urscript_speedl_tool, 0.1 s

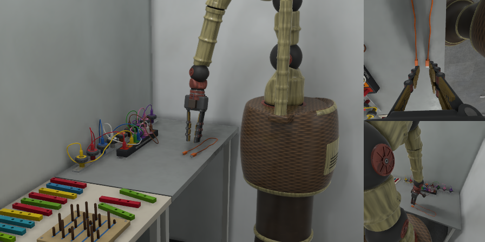R 45 656 2013, -10 98 -19, 90 1 -44, 28. Base. Camera 734, 0 28 96, 100 0 0

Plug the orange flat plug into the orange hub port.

speedl(in_tool([0.014, 0.007, 0.075, -0.02, 0.05, 0.01]), a=5)
rq_move(201)
set_base([0.000, 0.000, 0.00])
